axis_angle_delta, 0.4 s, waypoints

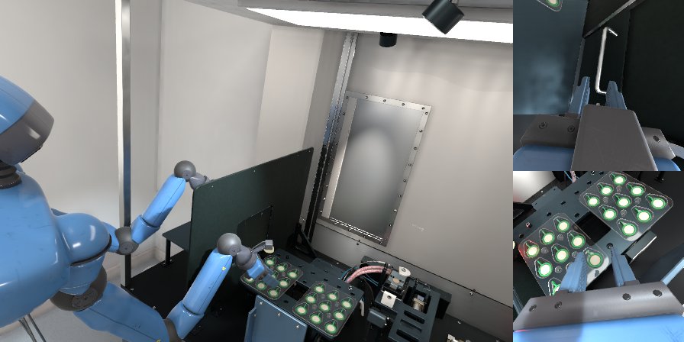R 618 -406 1020, 61 -42 -67, -57 -82 0, 40. L 676 -140 1168, 63 -43 -65, 0 -84 55, 30. Camera -189 -807 1731, 79 51 -35, 58 -80 13

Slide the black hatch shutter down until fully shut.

right position: 0.0 0.0 0.0
left position: -0.2 0.2 0.2; rotation: 0.47 0.87 -0.15 0.2
